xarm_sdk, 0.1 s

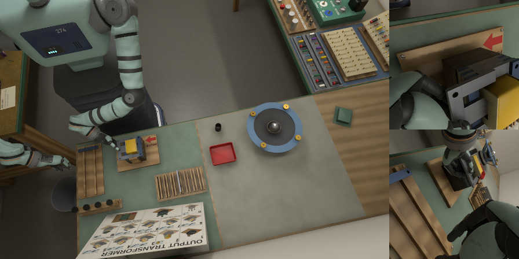R 427 -169 112, 30 2 -95, -2 100 2, 12, tips 13 22 105, 13 57 106, 5 36 62. L 385 63 90, 78 62 2, 9 -14 99, 6, tips 12 -29 104, 17 -48 105, 4 -47 105. Base. Camera 776 393 1097, -38 1 -93, 20 98 -7
right.set_servo_cartesian([427.0, -169.4, 112.4, 178.9, 17.2, -179.3])
right.set_gripper_position(130)
right.move_thumb(12.6, 21.6, 104.8)
right.move_index(13.0, 56.8, 105.7)
right.move_middle(4.9, 36.2, 62.2)
left.set_servo_cartesian([385.1, 63.0, 89.6, 88.8, -9.4, 128.7])
left.set_gripper_position(64)
left.move_thumb(12.0, -29.2, 104.1)
left.move_index(16.9, -48.4, 105.0)
left.move_middle(3.9, -47.2, 104.7)
base.move(0.0, 0.0, 0.0)

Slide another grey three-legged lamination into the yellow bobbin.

right.set_gripper_position(127)
right.move_thumb(13.1, 21.4, 104.8)
right.move_index(12.9, 57.1, 105.6)
right.move_middle(4.8, 36.6, 62.4)
left.set_servo_cartesian([385.6, 57.1, 90.0, 88.8, -9.4, 128.7])
left.set_gripper_position(190)
left.move_thumb(12.4, -24.0, 104.1)
left.move_index(17.0, -55.4, 105.0)
left.move_middle(3.8, -55.2, 104.7)
base.move(-0.1, 0.0, 0.0)
